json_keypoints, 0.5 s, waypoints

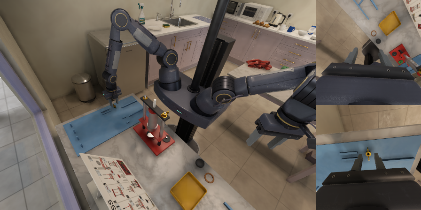R 398 -341 41, 0 0 -100, -100 5 0, 36. L 253 441 366, 0 0 -100, 65 -76 0, 63. Base. Camera 713 362 762, -53 -48 -70, -73 67 9
{"right": {"points": [398.3, -341.0, 160.8, 426.3, -342.2, 40.8, 370.7, -339.6, 40.7]}, "left": {"points": [252.9, 440.5, 485.5, 279.7, 408.9, 365.5, 225.9, 472.2, 365.6]}, "base": [0.0, 0.0, 0.000]}

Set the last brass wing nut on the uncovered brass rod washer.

{"right": {"points": [398.0, -340.4, 136.1, 425.8, -341.9, 16.1, 370.3, -338.8, 16.1]}, "left": {"points": [253.1, 440.7, 485.5, 279.8, 409.0, 365.5, 226.0, 472.3, 365.5]}, "base": [0.1, 0.0, 0.000]}
